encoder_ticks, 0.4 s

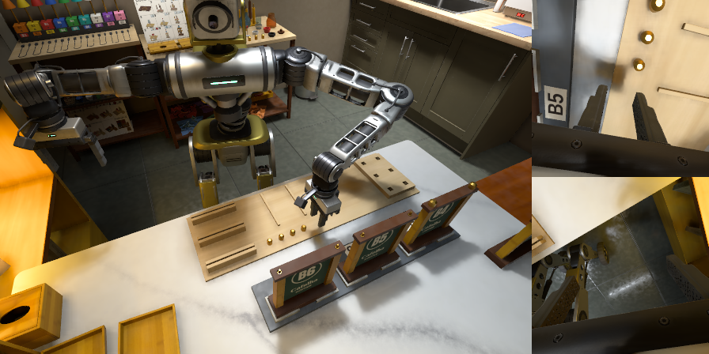R joints 107 103 -84 131 -78 109 -150, 249 -400 1033, 0 0 -100, 0 -100 0, 110. L joints 75 57 -94 114 -105 78 -16, 383 229 833, 0 0 -100, -97 -26 0, 33. Torso joints 400. Base. Camera 854 4 1512, -70 10 -71, 16 99 -1
3269,3218,1088,3533,1162,3294,337,110,2903,2695,974,3348,859,2936,1867,33,400,0,0,2048

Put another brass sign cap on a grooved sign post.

3268,3218,1087,3533,1161,3293,337,110,2866,2630,936,3347,797,2901,1949,33,400,0,0,2048
